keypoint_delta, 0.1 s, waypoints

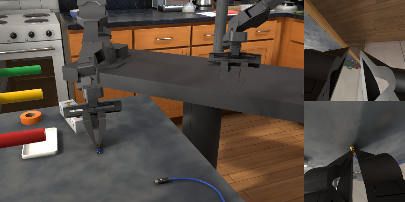R -143 417 682, 16 83 -53, 96 0 28, 5. L 235 321 823, -11 76 -63, 98 -1 -18, 23. Camera 433, 0 40 92, 100 0 0

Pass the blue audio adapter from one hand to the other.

R500499502505500502495500499 L499500501500500499500500499
